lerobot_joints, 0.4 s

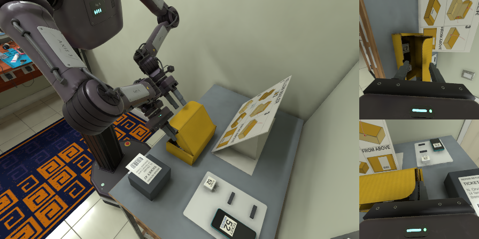R joints 55 25 -114 101 -54 -93 0, 428 -131 112, 78 -27 -57, -35 -94 -4, 2. L joints 36 36 -106 116 54 -58 -59, 405 4 172, 73 -22 -64, 57 -30 76, 54. Torso joints 937. Base. Camera 541 -556 682, -16 67 -72, 96 28 5
{"right_j1.pos": 55.5, "right_j2.pos": 24.8, "right_j3.pos": -113.6, "right_j4.pos": 100.6, "right_j5.pos": -54.3, "right_j6.pos": -93.1, "right_j7.pos": 0.5, "right_grip.pos": 2, "left_j1.pos": 36.0, "left_j2.pos": 35.6, "left_j3.pos": -106.1, "left_j4.pos": 115.5, "left_j5.pos": 54.1, "left_j6.pos": -58.4, "left_j7.pos": -59.1, "left_grip.pos": 49, "t1.pos": 936.8, "forward.pos": 0.0, "left.pos": 0.0, "turn_left.pos": 0.0}

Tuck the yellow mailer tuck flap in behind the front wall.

{"right_j1.pos": 55.4, "right_j2.pos": 24.7, "right_j3.pos": -113.5, "right_j4.pos": 100.4, "right_j5.pos": -54.2, "right_j6.pos": -93.1, "right_j7.pos": 0.4, "right_grip.pos": 0, "left_j1.pos": 32.2, "left_j2.pos": 33.1, "left_j3.pos": -101.5, "left_j4.pos": 110.5, "left_j5.pos": 48.5, "left_j6.pos": -56.1, "left_j7.pos": -50.5, "left_grip.pos": 49, "t1.pos": 936.7, "forward.pos": 0.0, "left.pos": 0.0, "turn_left.pos": 0.0}
